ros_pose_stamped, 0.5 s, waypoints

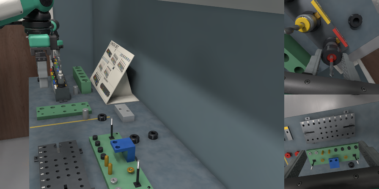R 461 -424 334, 0 0 -100, 0 100 0, 110. L 578 512 144, 0 0 -100, -65 76 0, 41. Base. Camera 436 -1146 568, 39 84 -38, 91 -40 6
right_pose: {position: {x: 0.4608, y: -0.4238, z: 0.3342}, orientation: {x: 0.000, y: 1.000, z: 0.000, w: 0.002}}
right_gripper: {position: 0.1100}
left_pose: {position: {x: 0.5779, y: 0.5123, z: 0.1438}, orientation: {x: -0.348, y: 0.937, z: 0.000, w: 0.001}}
left_gripper: {position: 0.0414}
base: {forward: 0.0000, left: 0.0000, turn_left: 0.000}

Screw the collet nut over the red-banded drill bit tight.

right_pose: {position: {x: 0.4609, y: -0.4241, z: 0.3338}, orientation: {x: 0.000, y: 1.000, z: 0.000, w: 0.002}}
left_pose: {position: {x: 0.5775, y: 0.5117, z: 0.1438}, orientation: {x: -0.236, y: 0.972, z: -0.004, w: 0.000}}
left_gripper: {position: 0.0315}
base: {forward: 0.0000, left: 0.0001, turn_left: 0.000}
